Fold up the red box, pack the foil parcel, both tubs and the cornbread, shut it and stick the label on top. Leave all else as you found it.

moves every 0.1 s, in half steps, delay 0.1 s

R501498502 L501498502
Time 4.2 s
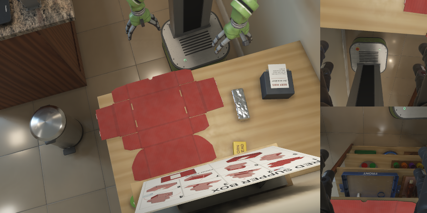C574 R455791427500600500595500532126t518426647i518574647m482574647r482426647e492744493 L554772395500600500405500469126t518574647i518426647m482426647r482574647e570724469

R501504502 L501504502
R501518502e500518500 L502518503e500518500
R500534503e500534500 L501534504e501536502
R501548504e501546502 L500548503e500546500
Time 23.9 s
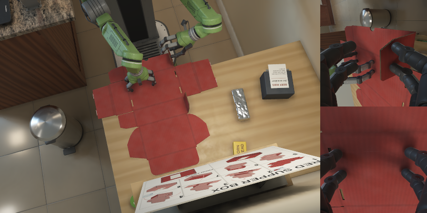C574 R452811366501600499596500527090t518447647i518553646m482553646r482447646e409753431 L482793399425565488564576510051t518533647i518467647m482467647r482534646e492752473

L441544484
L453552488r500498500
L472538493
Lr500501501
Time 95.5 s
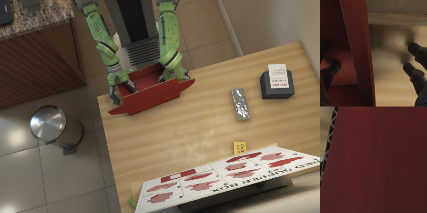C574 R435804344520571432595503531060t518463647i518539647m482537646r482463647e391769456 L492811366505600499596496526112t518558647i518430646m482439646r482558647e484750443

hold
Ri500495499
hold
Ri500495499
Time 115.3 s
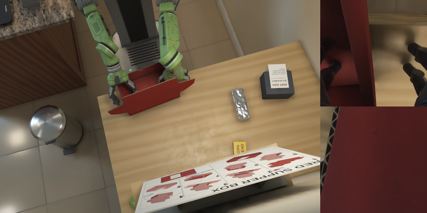C574 R435805344520570432595503531058t518463647i518537647m482537646r482463647e391769456 L492811366504600499596496526112t518558647i518430647m482439647r482558647e484749443

hold
hold
Ri500498499
hold
hold
hold
hold
hold
Ri500499500
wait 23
Ri500498499
hold
hold
hold
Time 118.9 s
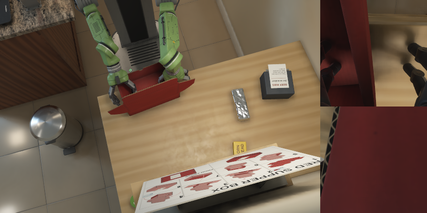C574 R435805344520570432595503531058t518463647i518537646m482537646r482463647e391769456 L492811366504600499596496526112t518558647i518430647m482439646r482558647e484750443

Ri500498500
hold
hold
hold
Ri500498501
hold
hold
hold
hold
Ri500497500
hold
hold
hold
Ri500498499 Li500512503
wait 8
Ri500498500
hold
hold
hold
hold
Li500511504
hold
Ri500497501
hold
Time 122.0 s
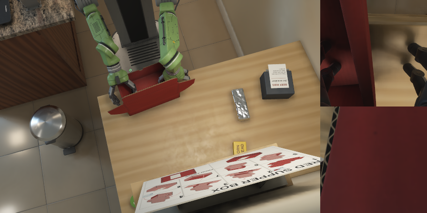C574 R435805344520570432595503531058t518463647i518537646m482537646r482463647e391769456 L492811366504600499596496526112t518558647i518430647m482439646r482558647e484750443

hold
Ri500498500 Li500512503m500497501
hold
hold
hold
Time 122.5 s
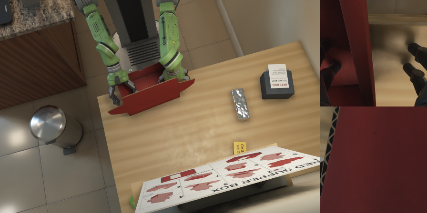C574 R435805344520571432595503531058t518463647i518537647m482537646r482463647e391769456 L492811366504600499596496526112t518558647i518430647m482439647r482558647e484749443

Ri500498499
Lm500497500
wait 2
Li500511503
hold
Rt500505500i500499500m500495500r500505500
Ri500500501
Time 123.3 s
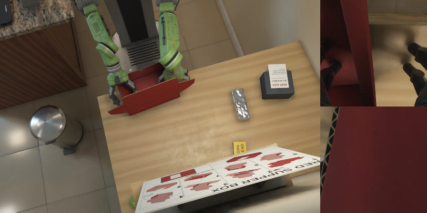C574 R435805344520570432595503531058t518463647i518537646m482537646r482463647e391769456 L492811366504600499596496526112t518558647i518430647m482439647r482558647e484750443

Rt500505500i500500501r500505500 Lm500497500
Rt500505500i500499500m500495500r500505500
Rt500505500i500499500m500495500r500505500
Rt500505500r500506500
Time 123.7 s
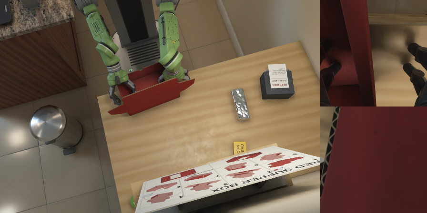C574 R435805344520570432595503531054t518468647i518538647m482532646r482468647e391769456 L492811366504600499596496526112t518558647i518430647m482439646r482558647e484750443

Rt500505500m500495500r500506500
Rt500505500m500495500r500506500
Rt500505500r500506500
Rt500505500m500496500r500506500
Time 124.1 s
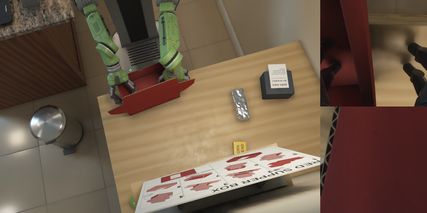C574 R435805344520570432595503531047t518475647i518538647m482527646r482475647e391769456 L492811366504600499596496526112t518558647i518430647m482439646r482558647e484749443

Rt500505500m500496500r500506500
Rt500505500m500496500r500506500
Rt500505500m500501500r500506500
Rt500501500m500499500r500501500
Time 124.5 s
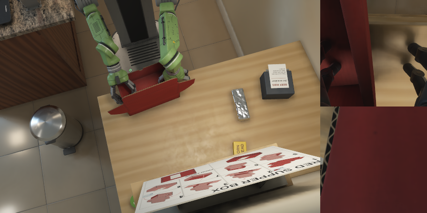C574 R435805344520570432595503531041t518481647i518538647m482523647r482481647e391769456 L492811366504600499596496526112t518558647i518430647m482439646r482558647e484749443

Rt500511496i500481496m500482494r500517493
Rt500522489i500462488m500464483r500533482
Rt500532481i500451478m500455472r500544470 Lm500497501
Ri500466484m500463478
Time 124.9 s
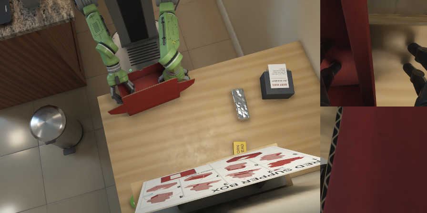C574 R434805344520571432595503531023t518485646i518524644m482516645r482486646e390769456 L492811366504600499597496526111t518558647i518431647m482440646r482558647e484749443

Rt501527484i500470486m500465479r500540472 L500528513
Ri500481491r500535476 L500516513
R518496501500500500500t500522487 L512510509m500494500
R538496497500502500500 L532510499506504488500i500507502
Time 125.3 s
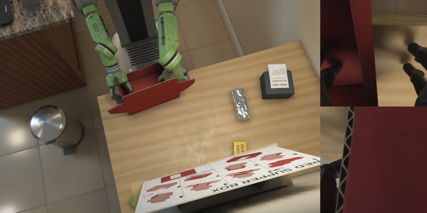C574 R433805344520571432595503531003t519491643i518510640m482510642r482491643e390769456 L491810366505600500596495526109t518558647i518433647m482441647r482558647e484749443

R551496492499504498500 L549510488m500495499
R559496488499504498500 L555512484504506492500i500506502
R558496487499504498500 L557512482502506493500i500505502
R556496488500506497500 L557512482501504494500i500504501m500497499
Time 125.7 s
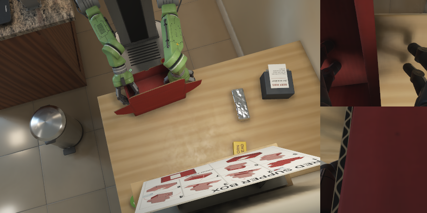C574 R441805342518571431596504529003t518491643i518510640m482510642r482492643e394768452 L499810364507600502597492523108t518558647i518434648m482438647r482558647e487747439

R557496490 L556512481500504493500i500504501m500502500
R557496490500504500500 L556512481500504493500i500504501m500504500
R557496490500506500500 L556510481500502493500i500503501m500505500
R556496488499506498500 L556510481500502493500m500505500
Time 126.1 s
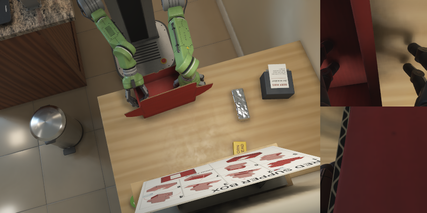C574 R452805340516571431596504526003t518491643i518510640m482510642r482492643e399767446 L511810359507600502598492519109t518558647i518433647m482437646r482558647e492744434

R556496488500506497500 L556510481500504493500i500502501m500505500
R554496489 L554510479498504494500i500502501
R547496492499504498500 L545510484498502494500i500501501
R528496497 L525510494m500503501
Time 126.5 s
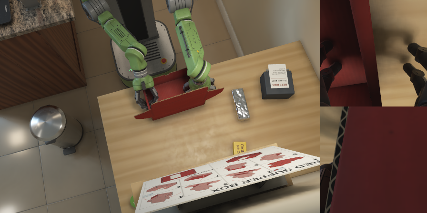C574 R462805337513571431597504523003t518491643i518510640m482510642r482492643e406764441 L522810355508600502599492515110t518558647i518432647m482441646r482558647e498738428

Lm500501501
Li500501501
R504496502
Ri500481490m500468480r500533477
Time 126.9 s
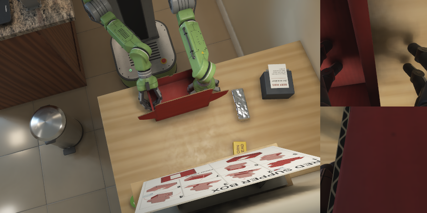C574 R465805336513570430597504522003t518491643i518510640m482510642r482492643e408763439 L525810353508600501599492515110t518558647i518432647m482442647r482558647e500737426

hold
Li500500499
Li500500499
hold
Li500499500
R506500501t500517491i500488494m500475486r500527483 L500512503m500500501
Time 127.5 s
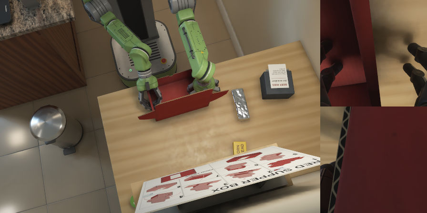C574 R465805336513570430597504522003t518491643i518510640m482510642r482492643e408763439 L525810353508600501599492515110t518558647i518432646m482442646r482558647e500737427

R507506502t500513493i500493497m500479489r500523487 L500516503m500500501
R507516502t500511495i500497499m500483492r500519490 L500518503i500499500
R507526502502500499500t500509496i500499500m500485494r500517492 Li500498500
R507538502t500508497i500501501m500487495r500515493 Lm500499500
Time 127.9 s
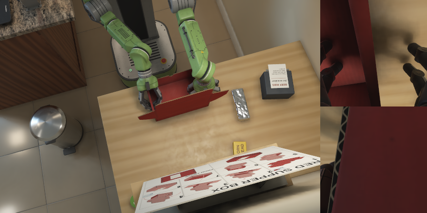C574 R466806336513570429598504522004t518490643i518510640m482511642r482491644e408763439 L525810353508600500599492515110t518558647i518432647m482442647r482558647e500737426

R506548501t501507497i500503502m500489496 L498520501
R504548502i500504502m500490496r500514493 Li500497500m500499500
R504546502t501507497m500491497r500514494
Ri500503501r500513494
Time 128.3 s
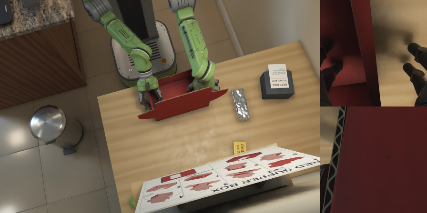C574 R466807336513570430598504521008t518489644i518513642m482510642r482490644e409763438 L525810354508600500598492516110t518558647i518432647m482442647r482558647e500736426

Rt500507497m500492497 Li500496499
R504540502499498498500
Li500496499
hold
Ri500501501m500494498r500513495 Li500495499
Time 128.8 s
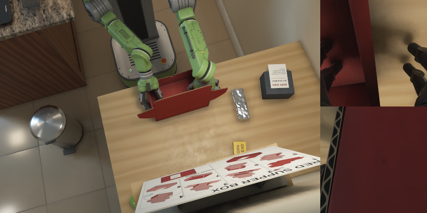C574 R466807336512571431598504521011t518488644i518515642m482509642r482489644e410763438 L525810354508600501598492516110t518558647i518432647m482441647r482558647e500736426

hold
Li500495498m500501499
hold
Li500495498
hold
R502526503t500504499m500497499r500507498 L497512500t501497500i500504500m500506501r500496500
R502508503497498500500t500499500m500500501r500501500 L497502500499500498500t501491500i500511500m500507501r500491500
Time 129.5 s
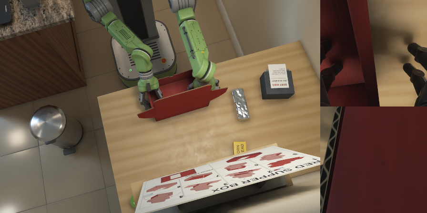C574 R466808336512572431598505521013t518488644i518516643m482509642r482489644e410763438 L526810354508600501598492515111t518558647i518431647m482442646r482557647e500736426

R502496503i500501500m500501500r500499500 L499496498i500512500r500496500
R502492503t500498500i500502500m500502500r500499500 L503492500498500497500t500494500i500512500m500506500r500496500
R500472507503498498500i500501500 L500468503494496499500t500503500i500512500m500504500r500497500
R497434512516496498500i500499500 L496432505490490503500t500504500i500506500
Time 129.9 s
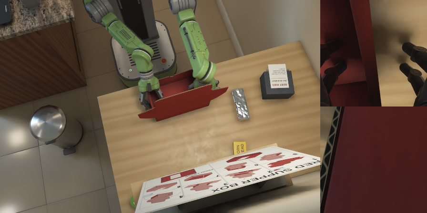C574 R467807336511572432597505522016t518485645i518517643m482511642r482486645e409763439 L526809353508600500598492516090t519549647i518444646m482449647r482551647e500737427

R495406514524492499500i500497500r500500499 L495404506485486506500t500502500i500506500
R495400514528492501500e518460457 L495396506485484506500t500497500e504494522
R470412507532484499500 L512406519490484507500t500497500i500506500m500505500r500496500
R428428497535472494500t500497501i500502501m500504502r500495501 L540424543499484506500t500488500i500518500m500519499r500482499
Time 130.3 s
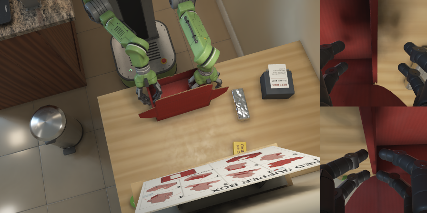C574 R466789340515583446596501527014t518485645i518515643m482512642r482487644e411757434 L525790354504599490597498526085t519551647i518450646m482451647r482549647e499738433

R388450497531468492500t501496501i500504502m500507503r500494502 L529448568506486505500t500498500i500504500m500504500r500497500
R370474507522474493500t501495501i500505502m500507503r500494502 L482472583508490504500t500501500i500496500m500495500r500504500
R366492518516480495500i500504502m500506502 L436490591507492502500r500510500
R364500522514484495500t500498501m500504502r500498501 L411500594506494501500m500493500
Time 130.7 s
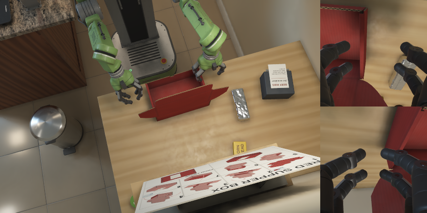C574 R444781340527590466589490544022t518481646i518519645m482518645r482481646e402753429 L526781367502600493594501534076t519548647i518455647m482455647r482545647e500737441

R364502522512486496500t500499501 L404504595506496501500
R366506521510488497500 L402508593507496502500
R369506518510488497500r500499500 L404510592507494502500e458512584
R369506518512488496500e454492492 L404510592505494504500e464510585
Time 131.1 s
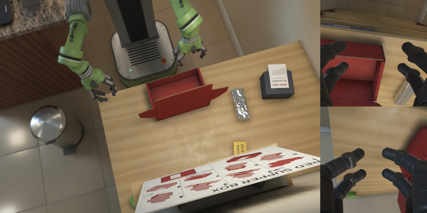C574 R416782345533591476584483552025t518479647i518520646m482521647r482480646e390753431 L506781387502600495593500538082t519549647i518451646m482451647r482548647e490741459

R370506520513486498500e452490483 L404508592505494504500e468510584
R370506520512486499500 L402510593507496502500e474512582
R398502517509490498500 L425506574505496504500e486508561
R448500511 L462504539
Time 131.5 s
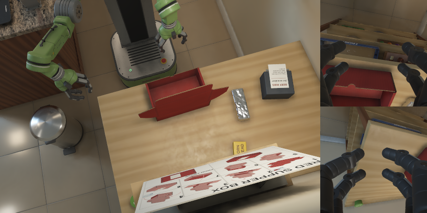C574 R390783348538592487578476558025t518479647i518520646m482521647r482479646e380750429 L486782405502600498591499541082t519549647i518451646m482451647r482548647e482744478

L491504512
R504500499
hold
hold
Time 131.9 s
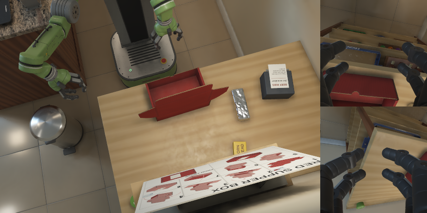C574 R386783349538592489577475559025t518479647i518520646m482521647r482479646e378749428 L484783408500600499591500542082t519549647i518451646m482451647r482548647e482745482

hold
hold
R499496506 L498498507
L498498507
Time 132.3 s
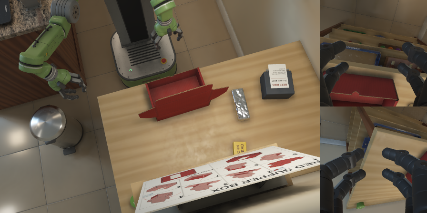C574 R386783349538592489577475559025t518479647i518520646m482521647r482479646e378749428 L484783408500600499591500542082t519549647i518451646m482451647r482548647e482745482

R501496504 L499498506
hold
hold
hold
B501503499
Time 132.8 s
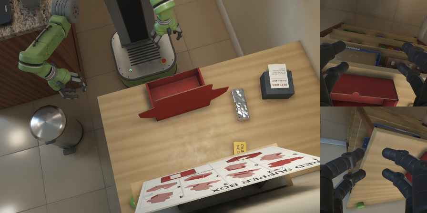C574 R386783349538592489577475559025t518479647i518520646m482521647r482479646e378748428 L483783409500600499591500542082t519549647i518451646m482451647r482548647e482744482

B505509495
B510519490
B515529486
B519538482
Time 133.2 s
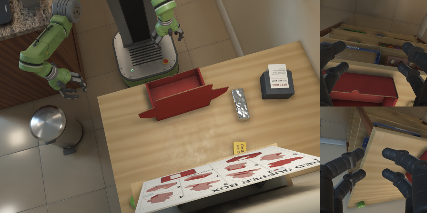C574 R387783349538592488578475557025t518479647i518520646m482521647r482479646e381748428 L486782407501600499592500540082t519549647i518451646m482451647r482548647e485744481

B524546478
B527552475
B530557472
B531559470
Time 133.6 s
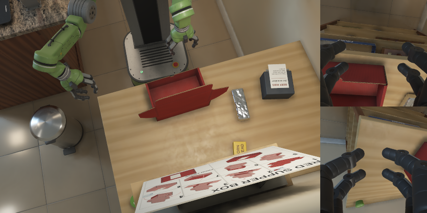C574 R401782347537592486582476552025t518479647i518520646m482521647r482479646e397748426 L503783398500600499594500534082t519549647i518451646m482451647r482548647e504744473

B533561469
B533562470
B532561470
B530557472
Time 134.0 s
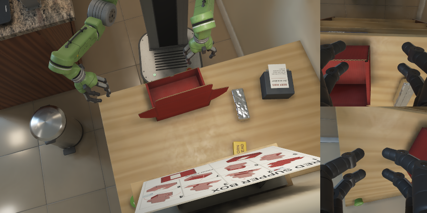C574 R415783343535592483586475544025t518479647i518520646m482521647r482479646e418748423 L522783385500600499597500526082t519549647i518451646m482451647r482548647e530744459

B528553474
B525548477
B521541479
B516532484
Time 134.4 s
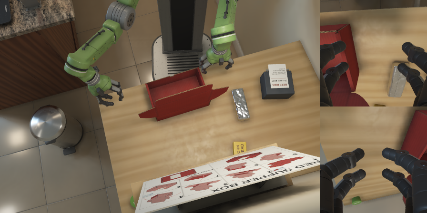C574 R429782339534592480589476538025t518479647i518520646m482521647r482479646e437748418 L538783372500600499598500518082t519549647i518451646m482451647r482548647e551744446

B512523488
B507513494
hold
hold
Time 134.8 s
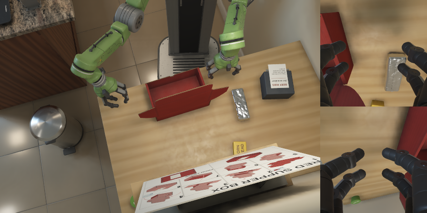C574 R433782337533592479590476535025t518479647i518520646m482521647r482479646e446748415 L543783367500600499599500515082t519549647i518451646m482451647r482548647e561744439

hold
hold
hold
hold
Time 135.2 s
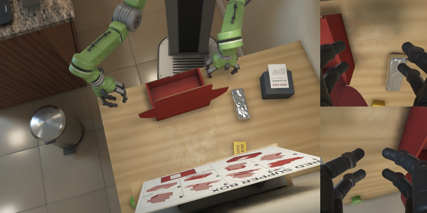C574 R432783337533592479590475535025t518479647i518520646m482521647r482479646e446748415 L542783368500600499599500516082t519549647i518451646m482451647r482548647e561744439

L539510476497496512500
L570520450494492525500
L586526438493490530500
L585526436495492526500
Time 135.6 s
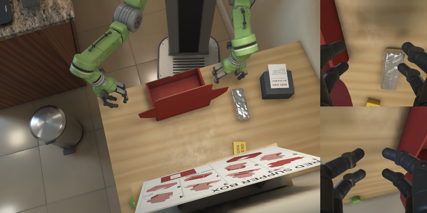C574 R432783337533592479590475535025t518479647i518520646m482521647r482479646e446748415 L551786361489599497597512519082t519549647i518451646m482451647r482548647e562747437

L571522432
L553518428499502496500
L531512422504510475500
L512506423507514462500
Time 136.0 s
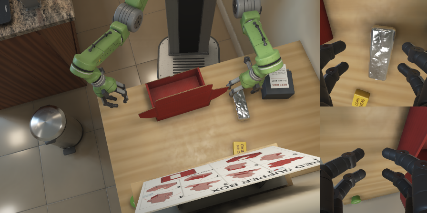C574 R433783337533592479590476535025t518479647i518520646m482521647r482479646e446748415 L564790346483599496596517520082t519549647i518451646m482451647r482548647e566749425

L501500452506510471500
L498498484
hold
hold
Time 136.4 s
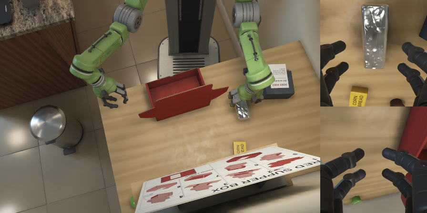C574 R432783337533592479590475535025t518479647i518520646m482521647r482479646e446748415 L565791337499600501599501515082t519549647i518451646m482451647r482548647e564746412

L501498502499500498500
hold
L503522500500502500500t500495500i500505500m500505500r500495500
L505560504500504500500t500490500i500513500m500513500r500487500
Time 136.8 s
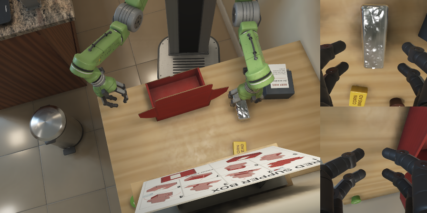C574 R432783337533592479590476535025t518479647i518520646m482521647r482479646e446748415 L566791337500600500599500515082t519549647i518451646m482451647r482548647e564747412

L508578507500504500500t500498500i500502500m500502500r500498500
Re499498498 L505568506t500496500i500508500m500508500r500493500e502540509
L504552505497502500500t500502500i500497500m500497500r500503500
L501542502
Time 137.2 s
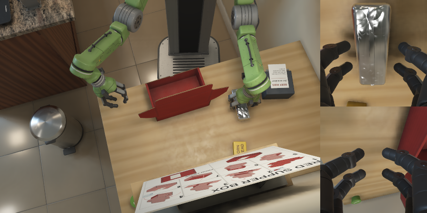C574 R432783337533592479590475535025t518479647i518520646m482521647r482479646e446748415 L566806338500600501599500512068t519543647i518459647m482459647r482541647e564753414

L501528502
L500514503500500500500
hold
hold
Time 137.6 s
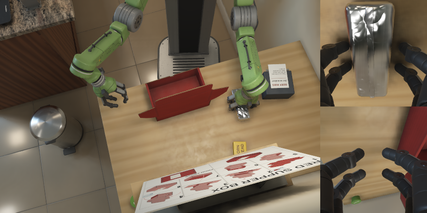C574 R432783337533592479590475535025t518479647i518520646m482521647r482479646e446748415 L567811338500600500599500512071t519544647i518457647m482457647r482543647e564757415

hold
hold
hold
L502498499
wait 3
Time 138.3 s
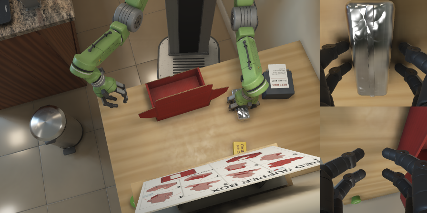C574 R432783337533592479590475535025t518479647i518520646m482521647r482479646e446748415 L567811338500600500599500512072t519544647i518457647m482456647r482543647e564756414

Lt500498500i500503500m500503500r500497500
Lt500492500i500508500m500508500r500492500
Lt500488500i500512500m500512500r500488500
Lt500488500i500512500m500512500r500488500
Lt500488500i500499500m500512500r500488500
